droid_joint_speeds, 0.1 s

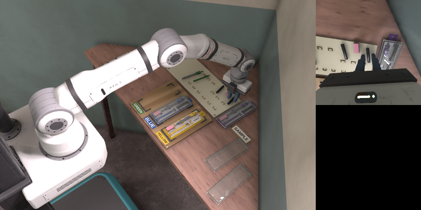R joints 12 70 57 0 54 -23, 752 -146 31, -1 0 -100, 20 -98 0, 19. Torso joints 572. Base. Camera -39 -668 1151, 36 49 -80, 80 -60 0

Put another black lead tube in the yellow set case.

[0.00, 0.02, 0.01, 0.00, -0.04, 0.00, 0.83, 0.000, 0.000, 0.000, 0.00]
